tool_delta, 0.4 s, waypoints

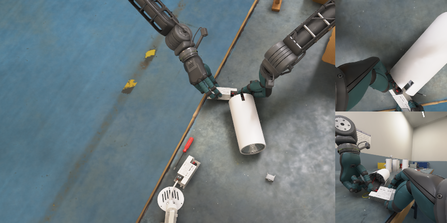R 63 1326 819, 59 69 -42, -7 -47 -88, 34, tips 15 23 124, 23 73 125, 7 72 125, -10 43 56. L 143 1325 803, -81 57 10, -57 -82 5, 0, tips 15 -42 124, 17 -51 126, 7 -44 69, -10 -41 61. Base. Camera 1352, -7 87 49, 100 8 0

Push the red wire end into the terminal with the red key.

R498495504501500499485t496530490i499479495m499482493r500499500 L498496494500500500500t501496499i501505499m500500500r500500501 B500500500
